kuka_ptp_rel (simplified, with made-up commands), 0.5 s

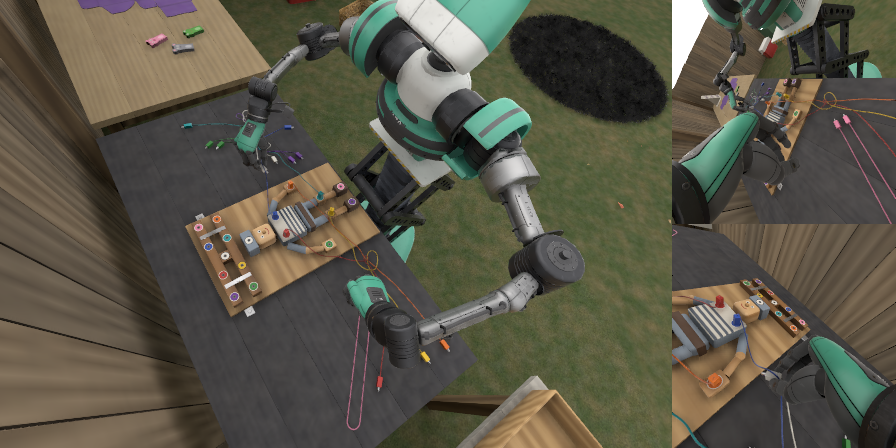R joints 14 59 -18 122 61 -61 18, 440 -201 91, -7 20 -98, 92 38 1, 2, tips 23 35 125, 22 59 127, 5 44 116, -9 33 67, -20 34 60. L joints 98 69 -90 82 130 -94 -110, 461 336 222, 17 -11 -98, 52 86 0, 9, tips 21 -30 124, 21 -63 125, 5 -44 116, -9 -33 67, -20 -34 60. Torso joints 281. Base. Camera 671 409 928, -34 -33 -88, -83 55 12

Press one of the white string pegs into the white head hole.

R: PTP_REL {A1 21.11, A2 -13.76, A3 -17.81, A4 -7.72, A5 -6.72, A6 -6.08, A7 -28.55}
R: GRIP(0.0)
L: PTP_REL {A1 0.02, A2 0.09, A3 0.01, A4 0.17, A5 -0.01, A6 0.04, A7 0.06}
L: GRIP(9.3)
